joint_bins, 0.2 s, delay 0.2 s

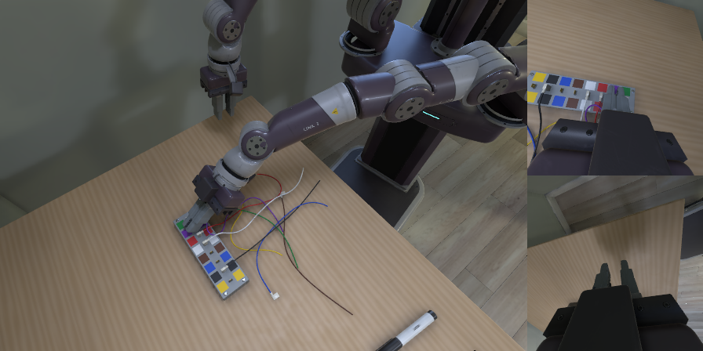R joints 18 28 6 103 0 35 89, 472 -321 872, 13 -4 -99, -95 29 -14, 22. L joints -33 83 -4 30 -36 29 47, 720 -165 837, 75 -15 -64, -19 -98 1, 4. Torso joints 592. Camera 811 126 1423, -40 -37 -84, -67 74 -1

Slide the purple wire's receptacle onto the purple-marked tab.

128 126 128 130 128 127 128 59 127 117 134 134 119 125 136 0 128
